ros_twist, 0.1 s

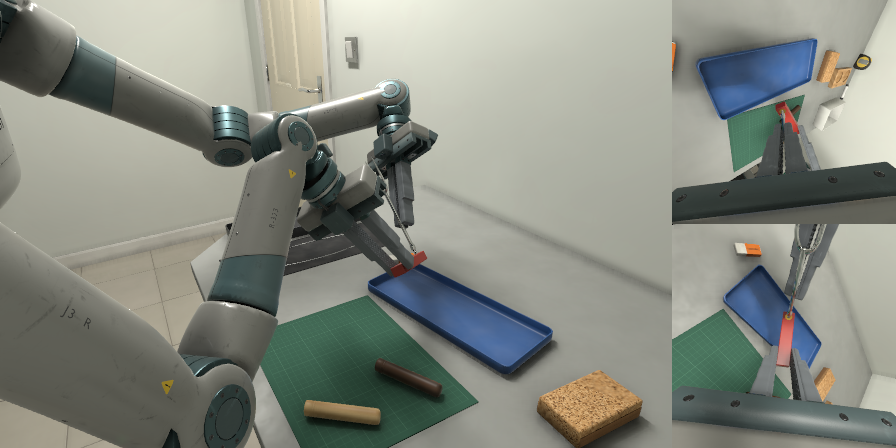R 600 31 129, 61 -11 -79, 62 -56 56, 21. L 655 116 159, -26 -70 -66, 37 -71 60, 5. Camera 320 -512 476, 29 86 -41, 94 -34 -6

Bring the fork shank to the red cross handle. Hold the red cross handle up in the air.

right_twist: {linear: {x: 0.000, y: 0.000, z: 0.000}, angular: {x: 0.00, y: 0.00, z: 0.00}}
right_gripper: {position: 0.000}
left_twist: {linear: {x: 0.004, y: -0.018, z: 0.016}, angular: {x: 0.42, y: -1.05, z: -1.55}}
left_gripper: {position: 0.000}
